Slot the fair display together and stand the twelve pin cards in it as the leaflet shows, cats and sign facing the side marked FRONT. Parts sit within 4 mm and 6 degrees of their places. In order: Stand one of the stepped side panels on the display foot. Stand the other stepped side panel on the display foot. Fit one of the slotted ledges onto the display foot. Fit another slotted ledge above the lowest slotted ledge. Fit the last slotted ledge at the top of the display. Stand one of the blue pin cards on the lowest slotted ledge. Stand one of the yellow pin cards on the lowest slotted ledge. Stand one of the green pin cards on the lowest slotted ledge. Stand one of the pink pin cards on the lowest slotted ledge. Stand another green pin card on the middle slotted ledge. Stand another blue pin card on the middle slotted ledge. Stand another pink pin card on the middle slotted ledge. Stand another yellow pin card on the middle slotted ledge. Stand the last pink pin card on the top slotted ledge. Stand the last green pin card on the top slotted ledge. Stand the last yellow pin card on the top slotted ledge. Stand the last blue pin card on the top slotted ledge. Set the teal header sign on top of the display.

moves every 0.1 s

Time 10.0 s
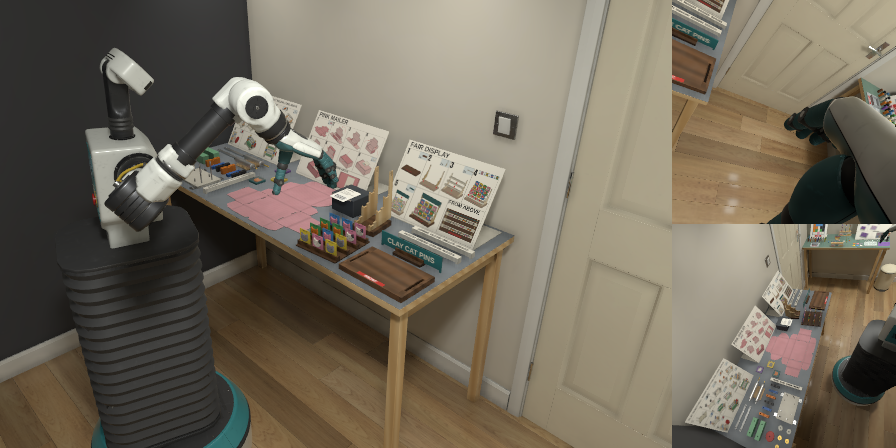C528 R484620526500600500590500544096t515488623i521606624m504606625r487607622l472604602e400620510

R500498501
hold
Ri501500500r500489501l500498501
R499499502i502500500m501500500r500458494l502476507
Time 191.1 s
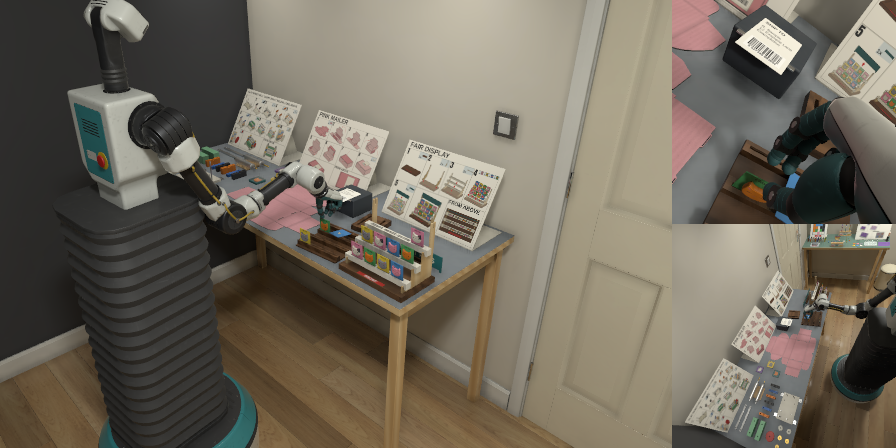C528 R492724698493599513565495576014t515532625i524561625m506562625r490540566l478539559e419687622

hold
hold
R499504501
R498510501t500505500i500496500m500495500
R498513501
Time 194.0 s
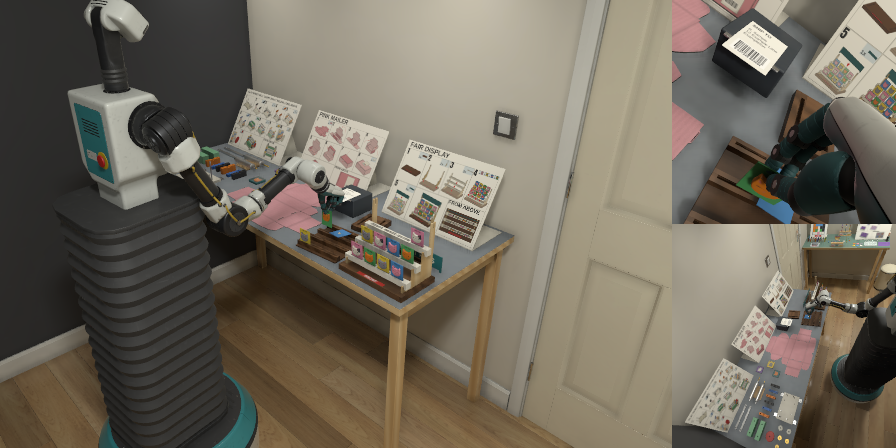C528 R493718694493599513566495575000t515541624i524553626m506552625r490542557l478541552e421687619

R515463459499501498500t501511496
R519462457499501498500
R524465457498501498500
R529468457498501498500
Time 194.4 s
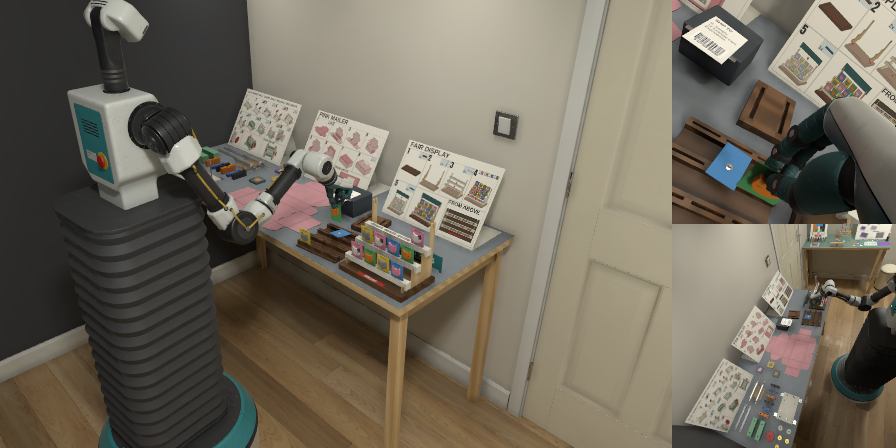C528 R503703675497599511567494574000t515541624i524553626m506552625r490543556l478541551e430687605

R534474459498501498500
R539479461499501498500
R545484462499501498500
R547488464499501498500
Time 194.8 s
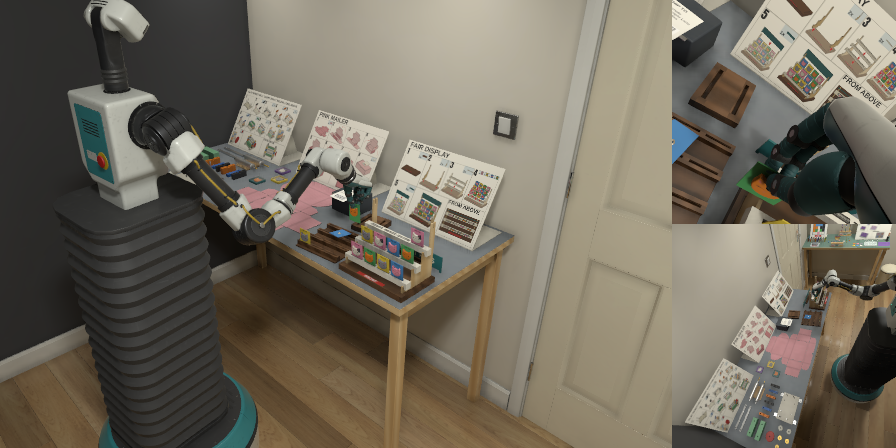C528 R519696660500600509568493573000t515541624i524553626m506552625r490543556l478541551e445679590

R549490466499501498500
R549491467499501498500
R549491467499501497500
R548492468499501497500
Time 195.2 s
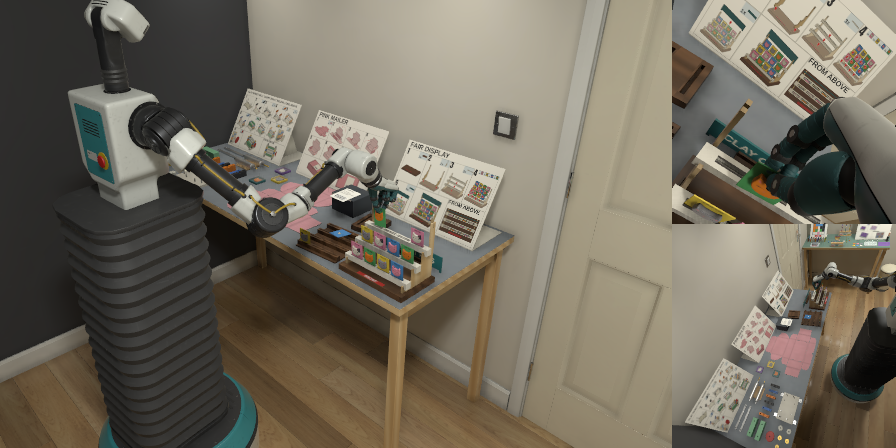C528 R538693647502600508568493573000t515541624i524553626m506552625r490543556l478541551e455668583

R547492469499502497500
R542495472
R529503480499501498500
R514511489
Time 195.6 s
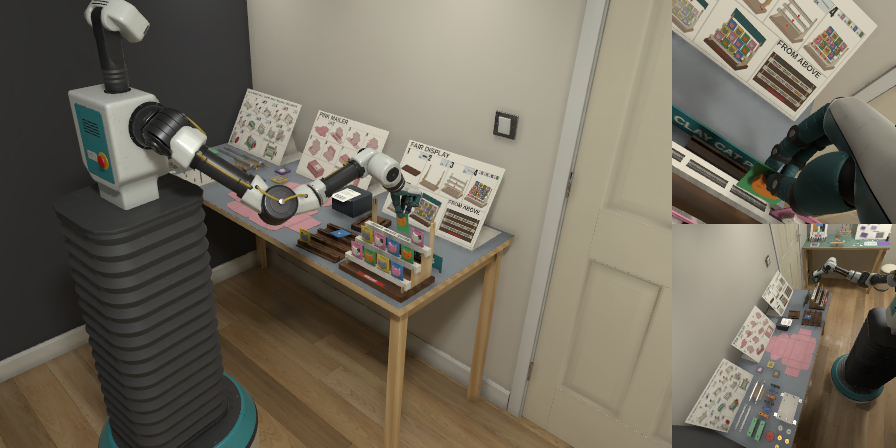C528 R553694637504600507569492572000t515541624i524553626m506552625r490543556l478541551e462660586

R503510497
R499503499
hold
hold
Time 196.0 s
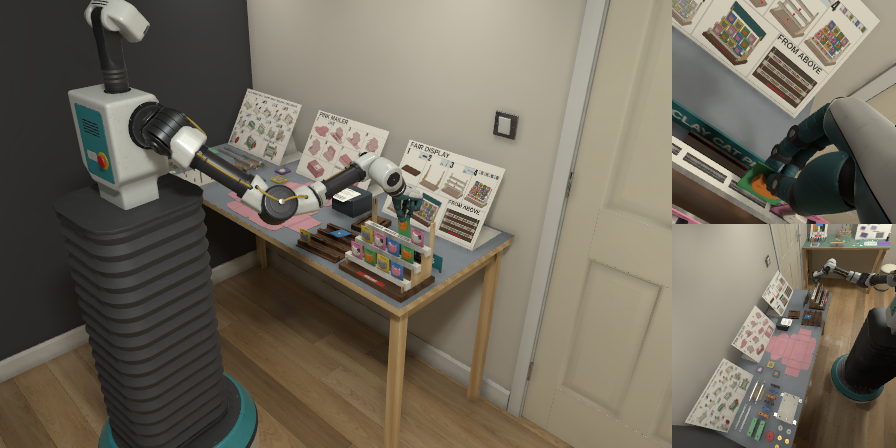C528 R554696637505600507569492572000t515541624i524553626m506552625r490543556l478541551e462660587

hold
R498501500
R498503500501499500500
R498504500
R499503500
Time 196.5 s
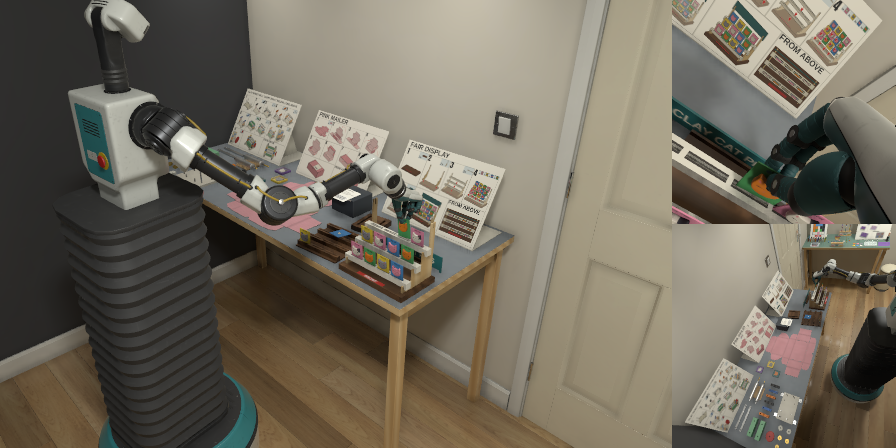C528 R554697637505600507568491572000t515541624i524553626m506552625r490543556l478541551e461661586

R497501501
R496499502500500500500
R496498503
R496498502500500501500
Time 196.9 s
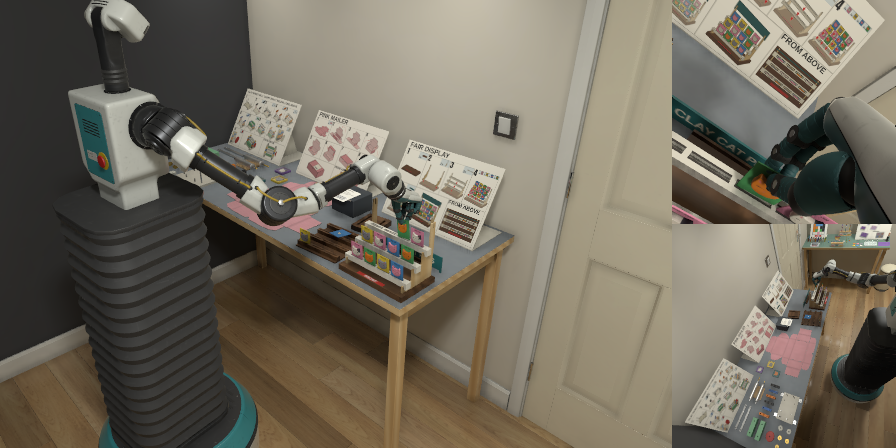C528 R553698638504600507568492572000t515541624i524553626m506552625r490543556l478541551e461661587

R499499499503500503500
R501500496505500505500
R503502495506500505500
R502503496505500504500
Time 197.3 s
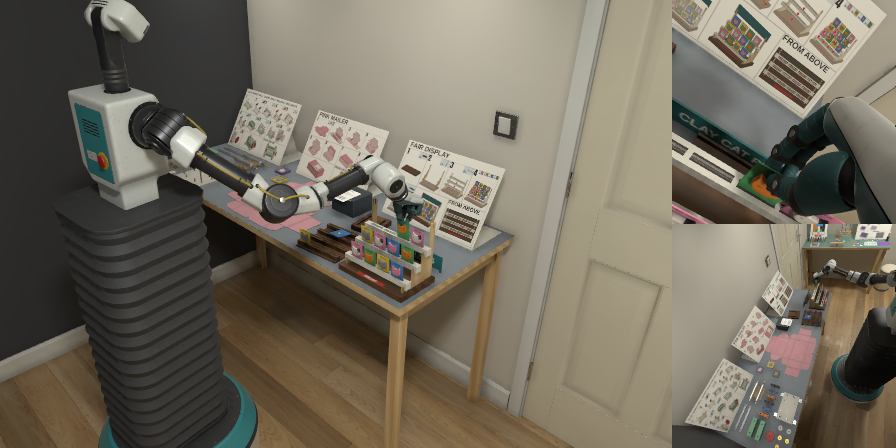C528 R554699637499599512569491572000t515541624i524553626m506552625r490543556l478541551e462659587

R501504497504500503500
R500503498502500502500
R499502499501500501500
hold
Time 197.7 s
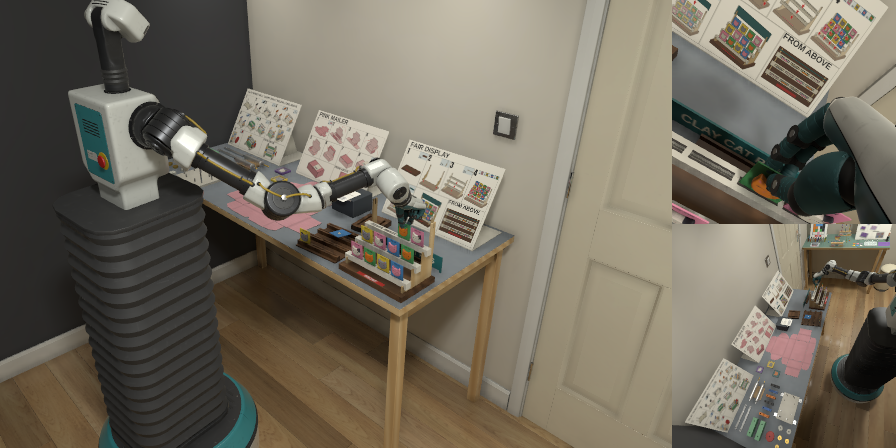C528 R554701636496599516569491572000t515541624i524553626m506552625r490543556l478541551e464658588

hold
hold
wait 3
R497499500
hold
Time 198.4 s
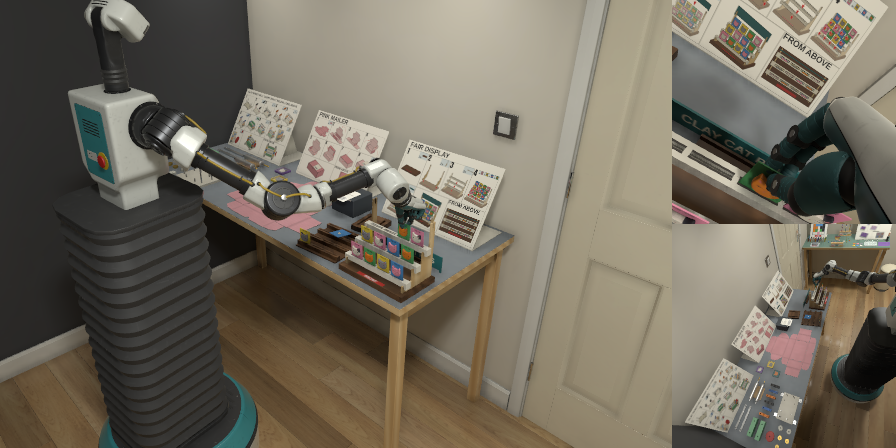C528 R554701636496599516569491572000t515541624i524553625m506552625r490543556l478541551e464658588

hold
hold
R498498499t500508498i499496499m500496498
Rt500503499i500499499m500499499
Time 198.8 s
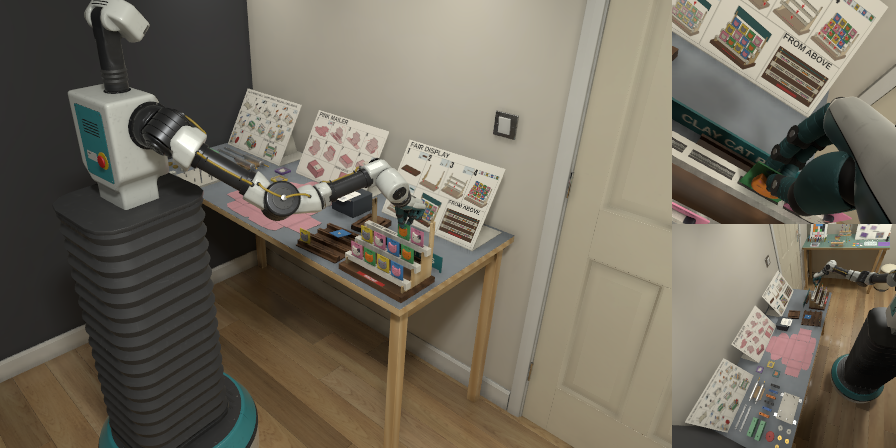C528 R554701636496599516569491572000t515540625i524553626m506552625r490543556l478541551e463658588

R498497500t500499500i500501500m500501500
Rt500497500i500503500m500503500
Rt500495500i500505500m500505500
Rt500492500i500507500m500508500r500500503l500500503
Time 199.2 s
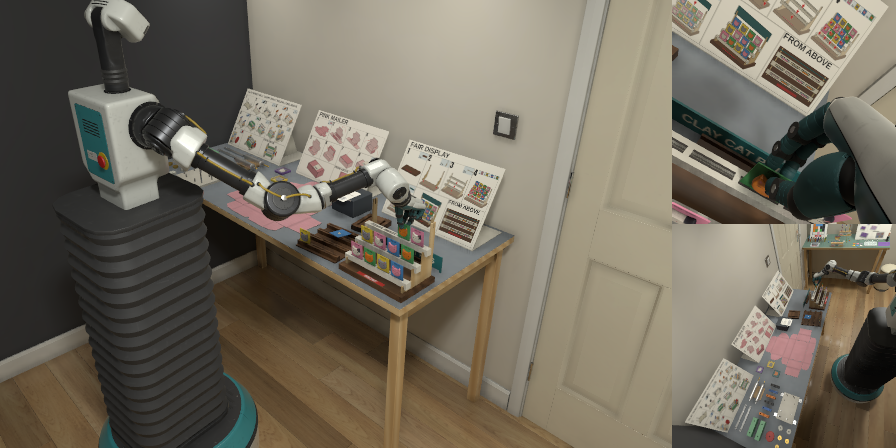C528 R554701636496599516569491572005t515536625i524557625m506557625r490543556l478541551e463658588

Rt500495500m500506500r500499504l500499503
Ri500503500r500498507l501498506
Rr500499504l500499504
Rr499501503
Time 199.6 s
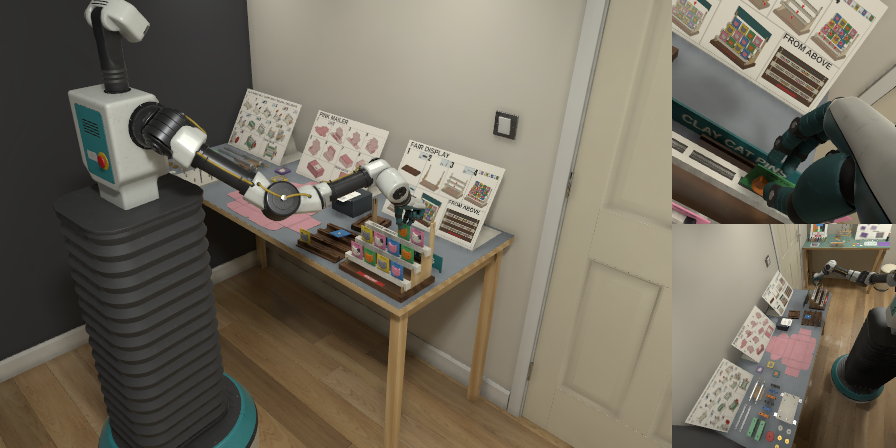C528 R554701636496599516569491572014t515533625i524561625m506561625r490541563l478540557e463658588

R498497500r500500502l500500502
Rr500500502
hold
Rr500499501l501500501
Rr500499501
R498493499r500499501
R498485500
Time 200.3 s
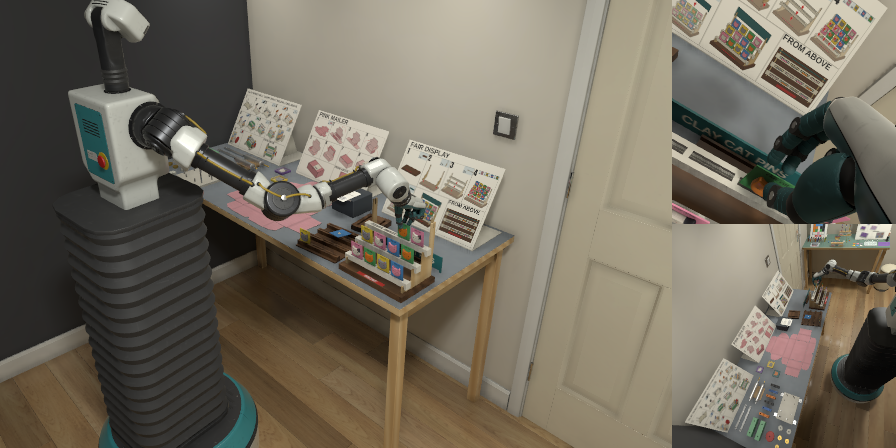C528 R554700636496599516569491572014t515532625i524561625m506561625r490540566l479540559e463658587

R494476502500500501500
R487472506501499502500
R475479511502499503500
R462496518502498503500
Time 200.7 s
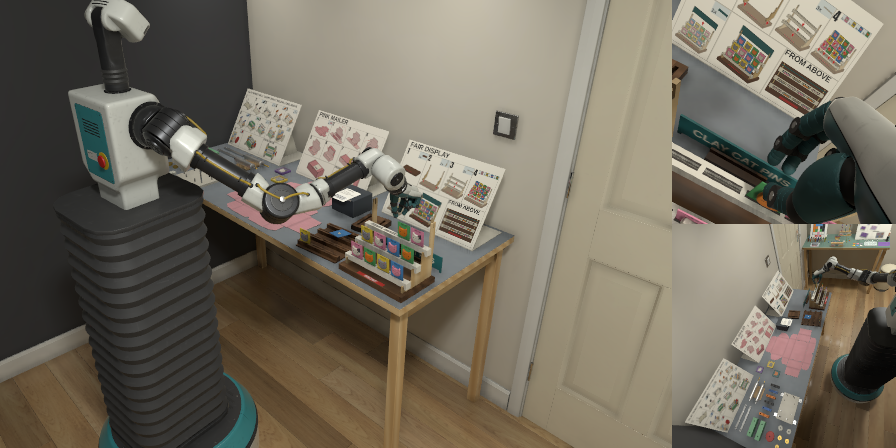C528 R548692639493598518569492572014t515532625i524561625m506561625r490540566l479540559e463658583

R453511524502499504500
R450518526502499503500
R449519527502499503500
R449518526502498503500
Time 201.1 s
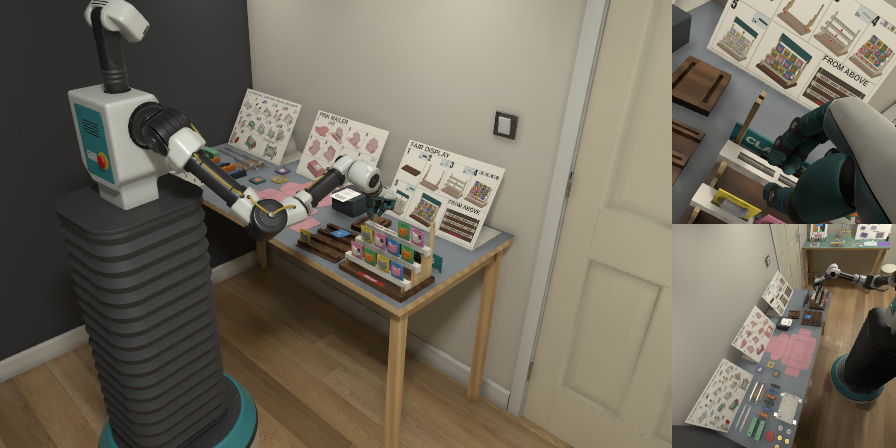C528 R532698648490598519568493573014t515532625i524561625m506561625r490540566l479540559e455667577

R450518526502498504500
R451518526502499504500
R451518526502499503500
R450518526502499503500
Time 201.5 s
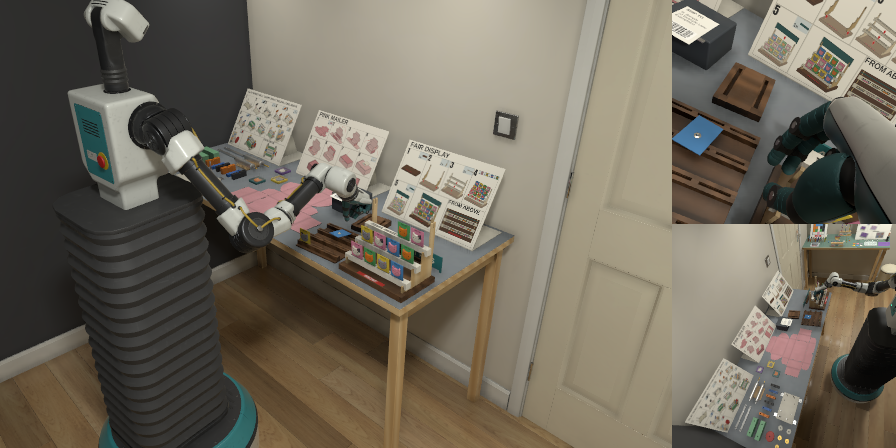C528 R511706659485596522567494574014t515532625i524561625m506561625r490540566l479540559e445676577

R449518526502498503500
R451518526502498503500
R451518526502499503500
R450519526502499503500
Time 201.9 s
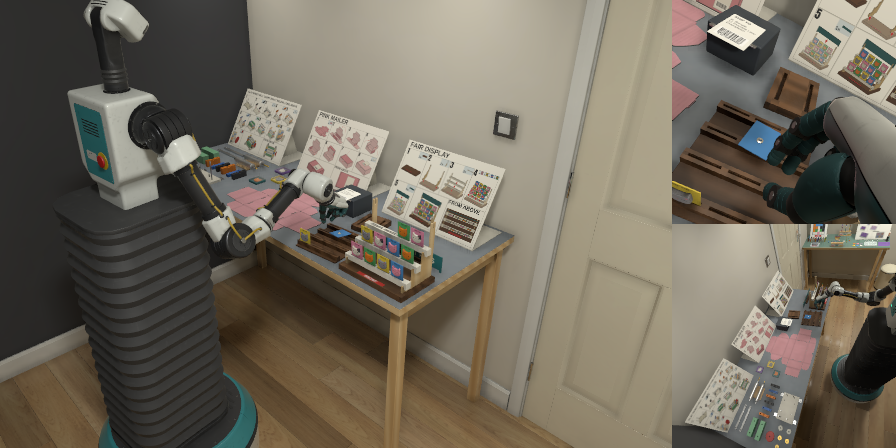C528 R492714669481595524566494575014t515532625i524561625m506561625r490540566l479540559e431686584

R452519525502499503500
R456518523502499503500
R465517518501499502500
R478517511
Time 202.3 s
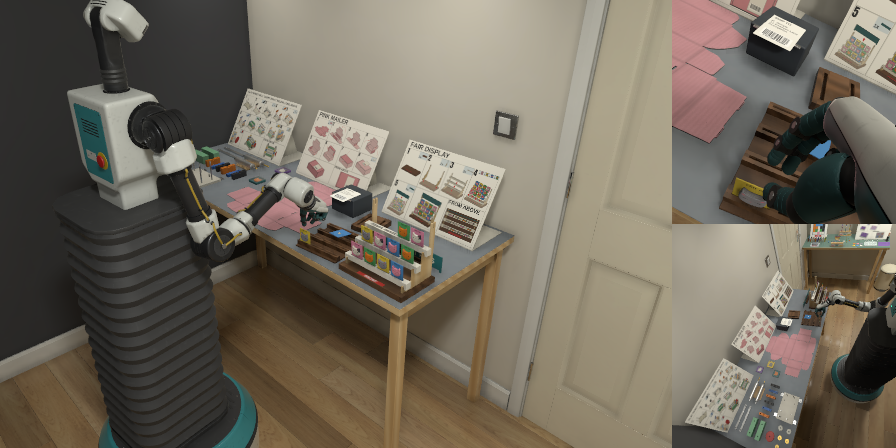C528 R476721677478594526565495575014t515532625i524561625m506561625r490540566l479540559e415693593

R490514505
R497508502
hold
hold
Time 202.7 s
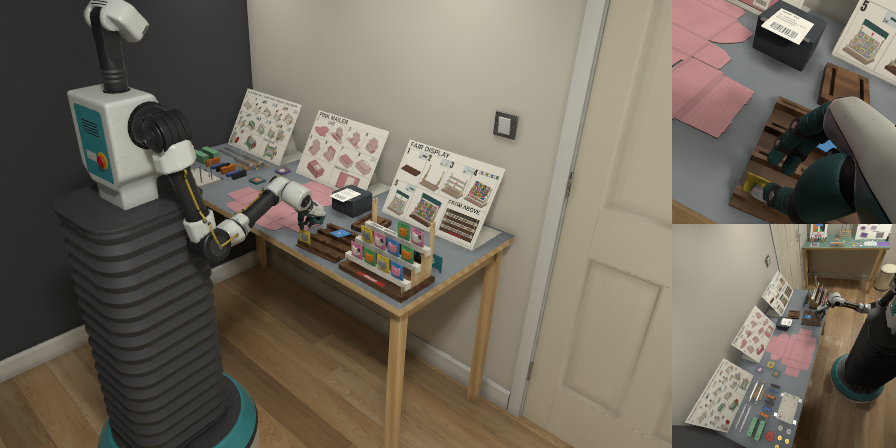C528 R475724678477594526565495576014t515532625i524561625m506561625r490540566l479540559e412694594

hold
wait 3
R500500501
hold
hold
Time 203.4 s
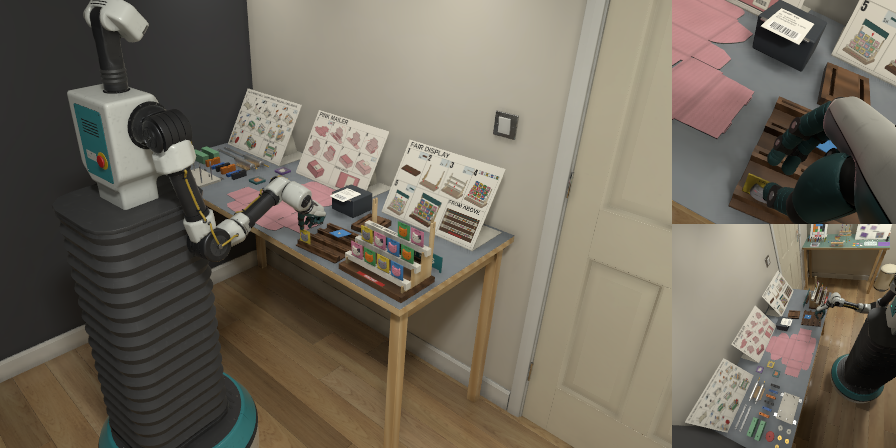C528 R475725678477594526565495576014t515532625i524561625m506561625r490540566l479540559e412694595

hold
R498504501
R498509501t500506500i500495500m500495500
R498513502
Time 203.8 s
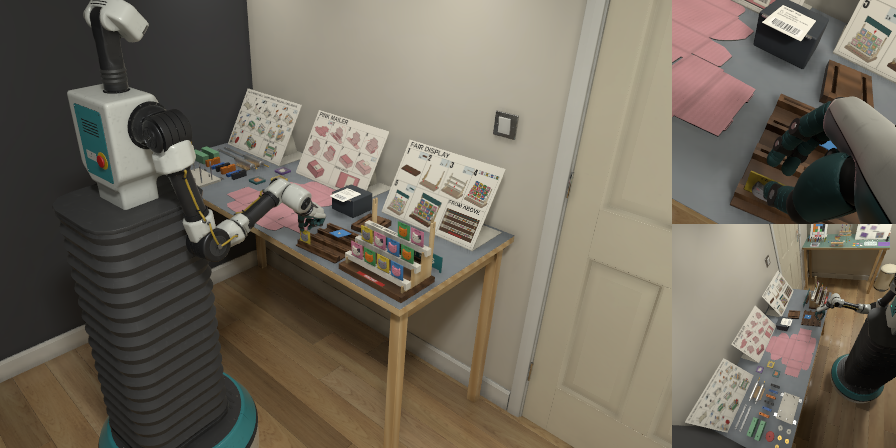C528 R475727678477594526565495576009t515535625i524559626m506559626r490540566l479540559e411694595

R498512502t500506500i500494500m500495500
Rt500505500i500494500m500495500
R499502500t500505500i500494500m500495500
Rt500503499i499498499m500499499
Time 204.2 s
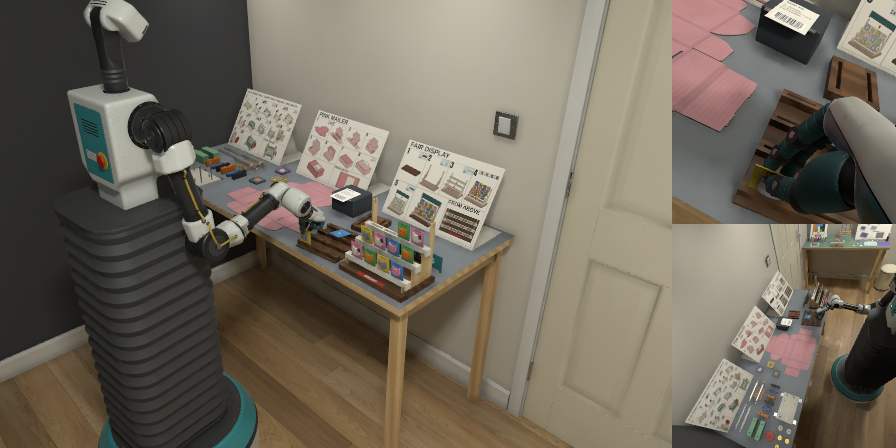C528 R475730679477594526565495576000t515540625i524553626m506553626r490540566l479540559e410694595

Rt500507497i499497498m500499498r500500499l500500499
Rt500508497m500498498r500500497l500500497
Ri499496499m500497499
R499499501r500500497
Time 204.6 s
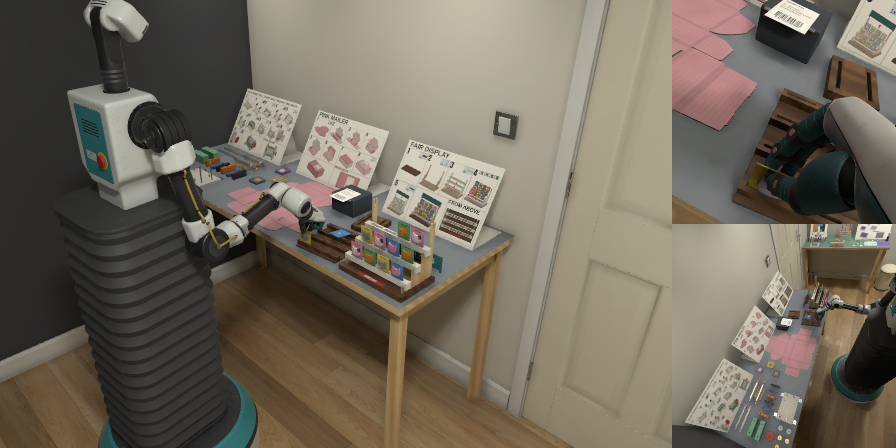C528 R475730679477594526565495576000t515541624i524554626m506554625r490540563l479540556e411694595

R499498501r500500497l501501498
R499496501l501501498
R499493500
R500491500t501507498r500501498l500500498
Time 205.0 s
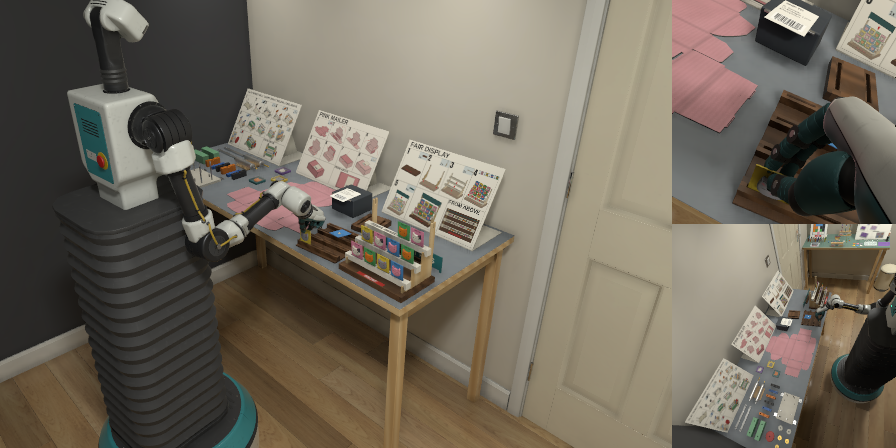C528 R475729679478594526565495576000t515541624i524553626m506554625r490540560l479540554e411694595

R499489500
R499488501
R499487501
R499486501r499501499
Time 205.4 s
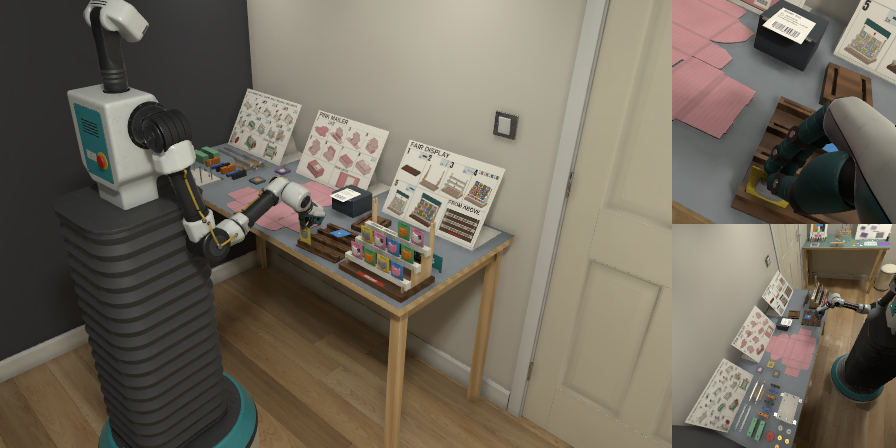C528 R475725679477594526565495576000t515542624i524552626m506554625r490541559l479540553e411694595

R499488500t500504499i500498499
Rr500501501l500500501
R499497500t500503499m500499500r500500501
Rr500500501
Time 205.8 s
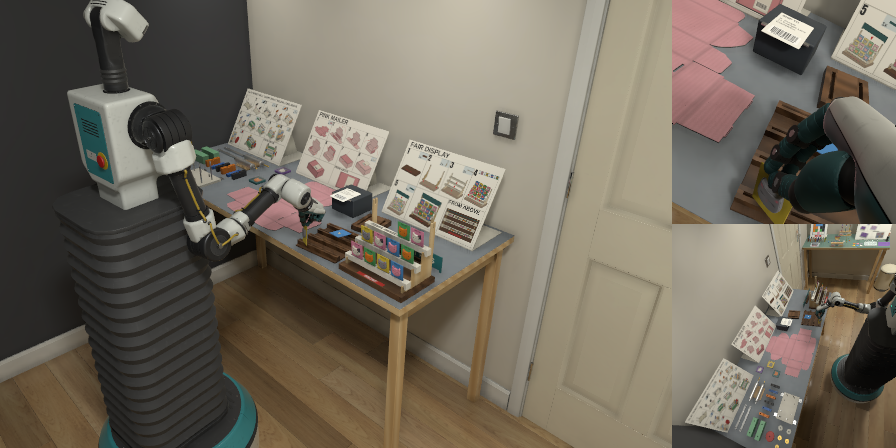C528 R475722679477594526565495576000t515544624i524552625m506552624r490542559l478540554e412694595

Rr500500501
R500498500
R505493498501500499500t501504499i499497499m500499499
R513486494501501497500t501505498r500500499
